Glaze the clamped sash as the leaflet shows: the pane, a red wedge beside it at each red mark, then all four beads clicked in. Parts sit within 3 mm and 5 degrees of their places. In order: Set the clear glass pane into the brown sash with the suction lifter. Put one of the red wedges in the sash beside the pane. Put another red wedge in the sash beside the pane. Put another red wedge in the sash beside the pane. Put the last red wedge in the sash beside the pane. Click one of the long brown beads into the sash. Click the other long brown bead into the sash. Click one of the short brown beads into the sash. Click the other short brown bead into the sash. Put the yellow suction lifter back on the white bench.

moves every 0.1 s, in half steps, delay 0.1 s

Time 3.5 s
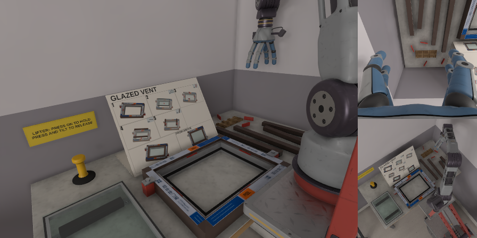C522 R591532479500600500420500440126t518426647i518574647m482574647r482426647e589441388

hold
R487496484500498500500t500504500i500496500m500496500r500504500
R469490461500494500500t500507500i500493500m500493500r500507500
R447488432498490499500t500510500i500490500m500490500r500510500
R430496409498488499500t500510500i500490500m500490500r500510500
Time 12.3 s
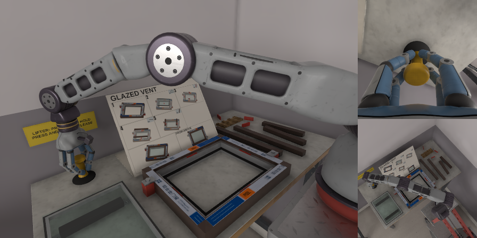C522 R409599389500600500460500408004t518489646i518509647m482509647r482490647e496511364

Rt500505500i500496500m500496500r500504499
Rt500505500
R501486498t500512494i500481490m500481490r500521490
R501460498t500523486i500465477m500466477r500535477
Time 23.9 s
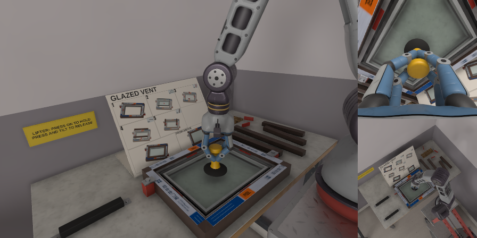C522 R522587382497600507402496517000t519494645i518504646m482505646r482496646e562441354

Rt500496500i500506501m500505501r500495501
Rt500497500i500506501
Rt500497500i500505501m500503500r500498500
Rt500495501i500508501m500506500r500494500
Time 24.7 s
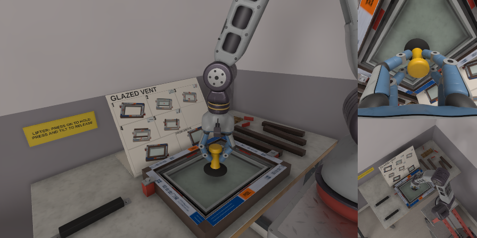C522 R522586382497600507402496517021t519481646i518518647m482518647r482483646e563440354

Rt500489500i500511500m500511500r500489500
Ri500509500m500509500r500491500
Rt499497500
hold
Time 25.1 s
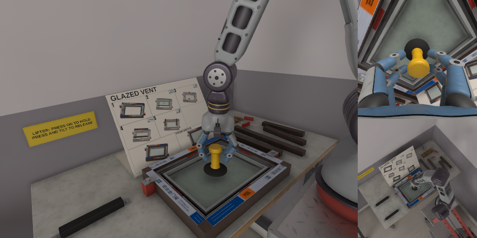C522 R522586382497600507402496517047t519468646i518530647m482530647r482470647e563440354

Rt500501500i500500499m500500499
R502496501494500498500
R499488502487500495500
R499472502489500495500
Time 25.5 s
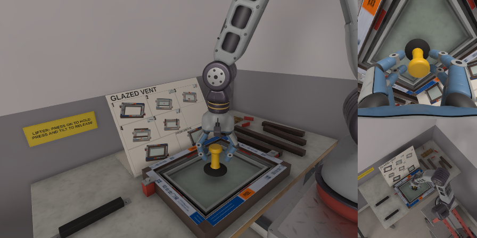C522 R523586382499600504402498517048t519468646i518532646m482532646r482468647e563440354

R498456499
R501438498
R500432500
R500450500
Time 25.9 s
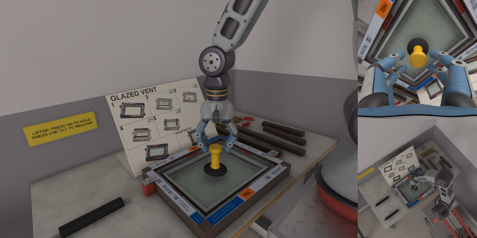C522 R522576382500600501402500517048t519468646i518532646m482532646r482467647e569438351

R499480502498500499500
hold
hold
hold
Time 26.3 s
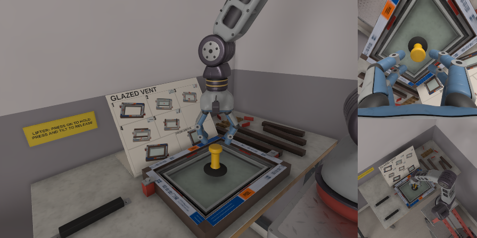C522 R522572382500600500402500517048t519468646i518532646m482532646r482467647e574437348

B499500497
B494500487
B487501472
B478501456
B472500443
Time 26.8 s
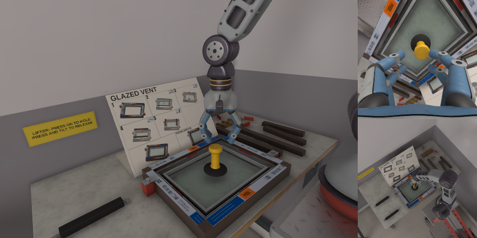C522 R527572385500600500402500521048t519468646i518532646m482532646r482467647e577437349

B467499433
B464498426
B463496424
B464494425
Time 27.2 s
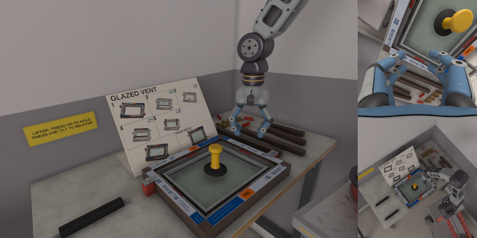C522 R555572393500600500407500538048t519468646i518532646m482532646r482467647e598437348

B467493430
B471492438
B478493451
B485494465
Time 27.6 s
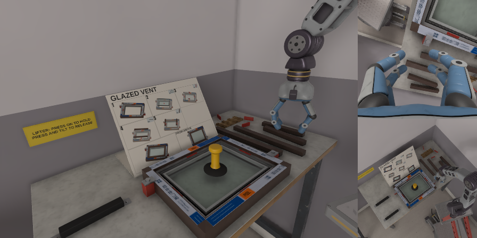C522 R589572397500600500417500555048t519468646i518532646m482532646r482467647e622437345

R498500499 B492497482
hold
hold
hold
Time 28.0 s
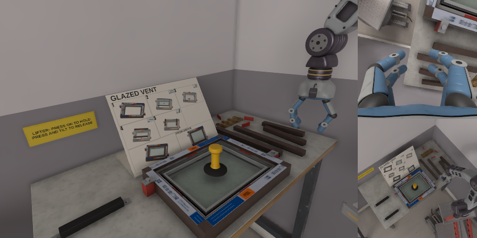C522 R601572397500600500421500561048t519468646i518532646m482532646r482467647e631437343

hold
hold
R496496514497518501500t500497500i500503500m500503500r500498500
R491492531496538505500t500494500i500506500m500506500r500494500
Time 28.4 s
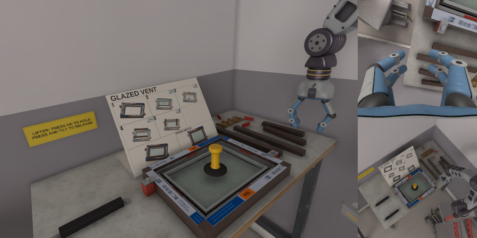C522 R601572397500600500421500561048t519468646i518532646m482532646r482467647e630437343

R482498562495558507500i500506500
R475506589494570508500
R469520613493576510500
R466524620497576512500
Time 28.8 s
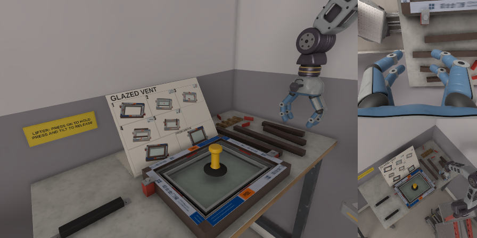C522 R597571408496600497447500585059t519462646i518537646m482537646r482462647e628439352

R464530626499576513500
R463532628502576512500
R464536630502576512500
R463536628503576512500
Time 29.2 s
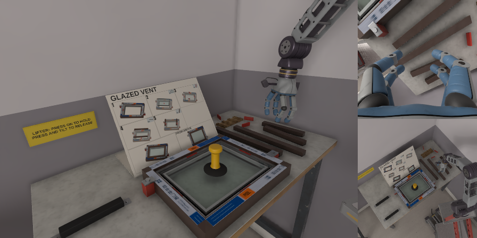C522 R590577433486599499498500600060t519462646i518538646m482537646r482462646e623448371

R463538628506576511500
R462540625508576512500
R462542619509576510500
R467542608509574508500
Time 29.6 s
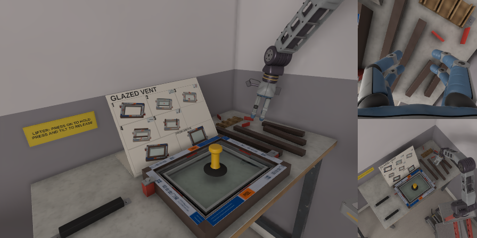C522 R582585459481598510549500587060t519462646i518538646m482537646r482462646e618460387

R471538588510568507500
R478532567510558507500
R485524539509542504500
R491516520507530503500
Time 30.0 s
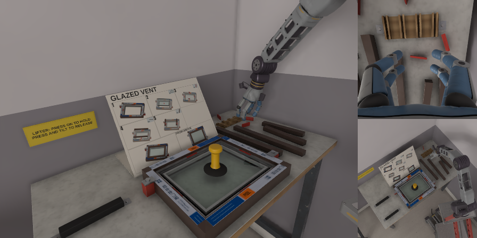C522 R577593478485596523584500554060t519462646i518538646m482537646r482462646e613471397

R496508505504516502500
hold
hold
R500500500
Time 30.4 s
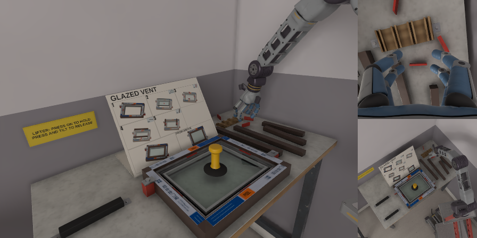C522 R576595481487595528591500542060t519462646i518538646m482537646r482462646e611473398

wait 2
R501512503500498500500
R501524503
R501530503500498500500
R502524501t500502500i500498500m500499500r500502500
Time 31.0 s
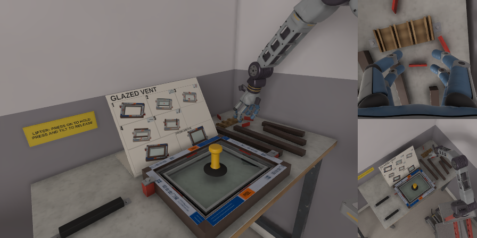C522 R576597481487595528590500543060t519462646i518538646m482537646r482462646e611474399

R502522501t500505500i500495500m500495500r500505500
R500518500
R500512500t500505500i500495500r500505500
Rt500504500i500495500m500496500r500505500
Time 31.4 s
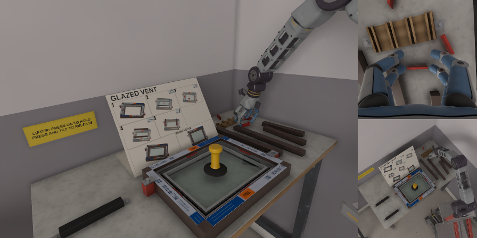C522 R576602481487595528590500544053t519466646i518535646m482534646r482465647e611476400

Rt500508499i500489498m500489498r500512498
Rt500501500i500499500m500500501r500501500
Rt500503500i500496500m500495500r500506499
Rt500498501i500503501m500498501r500501500
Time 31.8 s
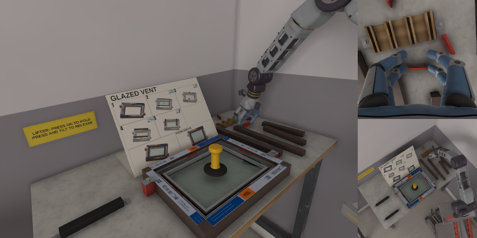C522 R576602481486595528590500544039t519472646i518527645m482532646r482469646e610477401

Rm500497500
Rm500497500
Rm500496500r500502500
hold
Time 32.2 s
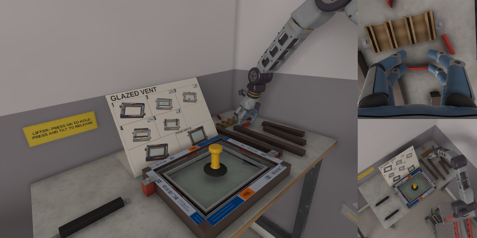C522 R576602481487595528590500544043t519471647i518529646m482532647r482468647e610477401

Rr500503500
Rm500496499
R500494500500498500500r500504499
R499472497500494500500m500496499
R495454487500484500500m500496499r500505499
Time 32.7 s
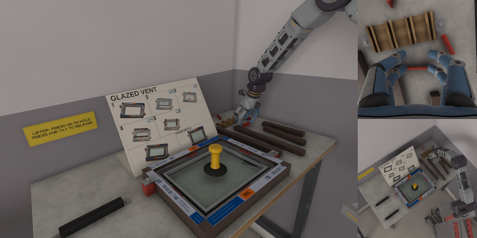C522 R576601481486595528590500544043t519471647i518529646m482531647r482468647e611476400

R486454457500460500500
R475466426500438500500r500505499
R465474398500428500500m500495499r500506499
R460482385500428500500
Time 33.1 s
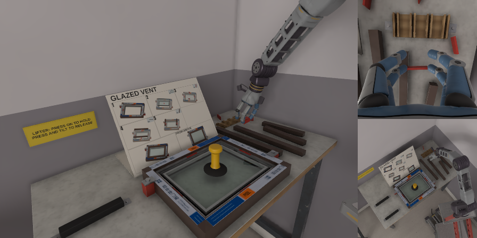C522 R573593471479595523572500570043t519470647i518530646m482531647r482468647e612469395

R457486377500430500500
R457490377498432499500r500506499
R453492376498432499500r500507499
R455496376497432501500m500494499
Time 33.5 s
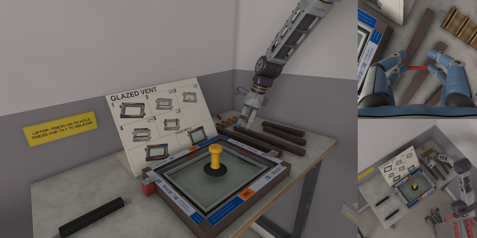C522 R564590446471595511531499595043t519470647i518530646m482531647r482469647e611460384

R456498375497432501500
R457498377498432499500r500507499
R454502378498432499500
R458506389498432499500m500493499
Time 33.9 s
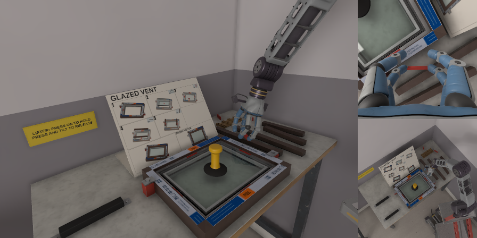C522 R555590420470595496484499599043t519470647i518530646m482531647r482469647e607456376

R465512409497438501500r500508499
R475512435497448501500
R486514461497462501500
R493512482500476500500
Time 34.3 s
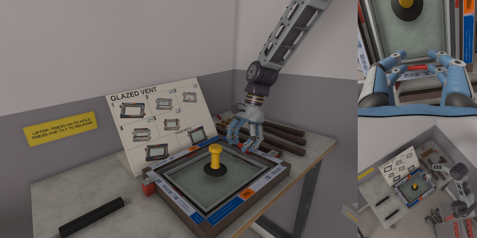C522 R548592403474595484447500585043t519470647i518530646m482531647r482469647e601455371

R496508494500488500500
Rm500492498
R500500500
Rm500491498r500508498
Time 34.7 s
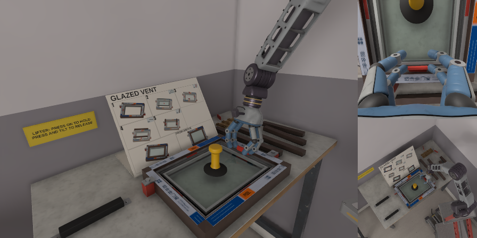C522 R548593401475595482440500580043t519470647i518530646m482531647r482469647e599456371

hold
Rr500509498
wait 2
R505502504m500491498
R508502508
